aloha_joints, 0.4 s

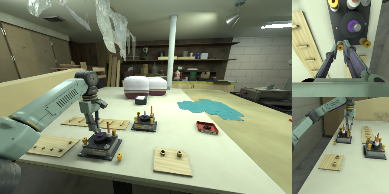R joints -47 113 68 76 71 115 90, 748 45 91, 0 0 -100, -79 62 0, 17. Torso joints 601. Base. Camera 243 -35 378, 89 -36 -28, -37 -93 0
[-0.816, 1.976, 1.195, 1.322, 1.235, 2.008, 1.579, 0.14, 0.601, 0.000, 0.000, 0.000]

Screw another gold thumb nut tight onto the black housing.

[-0.819, 1.974, 1.190, 1.326, 1.236, 2.010, 1.595, 0.23, 0.601, 0.000, 0.000, 0.000]
